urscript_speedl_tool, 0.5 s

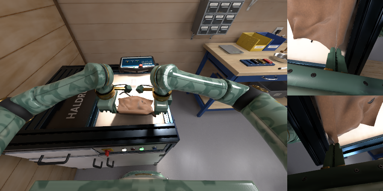R 66 398 245, 0 100 1, 4 -1 100, 2. L -144 398 253, 0 100 1, -2 1 -100, 2. Base. Head 0 49. Camera 1388, 0 75 66, 100 0 0

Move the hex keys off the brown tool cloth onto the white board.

speedl(in_tool([0.000, -0.059, 0.042, 0.13, 0.00, 0.00]), a=5) # right
rq_move(247) # right
speedl(in_tool([0.002, 0.057, 0.043, -0.13, -0.01, 0.00]), a=5) # left
rq_move(242) # left
set_base([0.000, 0.000, 0.000])
set_head([0.00, 0.00])
